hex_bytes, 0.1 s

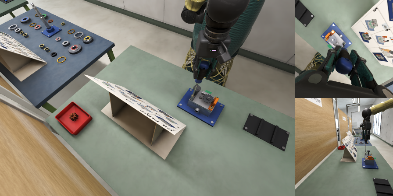R 170 401 353, 0 100 -1, -99 0 11, 30. Base. Camera 674, -7 85 52, 100 8 0

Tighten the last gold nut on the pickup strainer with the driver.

80080080080A7F6800A0B800800800
